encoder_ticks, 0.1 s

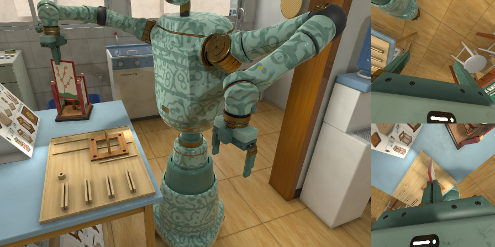R joints 120 65 -105 94 -119 117 40, 467 -403 399, 3 0 -100, -78 -63 -2, 3. L joints 38 121 -56 130 120 -70 34, 239 484 290, 1 -1 -100, -1 100 -1, 110. Torso joints 389. Base. Camera 680 865 717, -52 -70 -48, -81 59 2
3409,2786,849,3118,690,3381,2502,3,2485,3428,1408,3522,3416,1249,2431,110,389,0,0,2048

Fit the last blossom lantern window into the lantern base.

3465,2830,806,3051,654,3427,2289,0,2485,3428,1408,3523,3415,1249,2432,110,389,0,0,2048
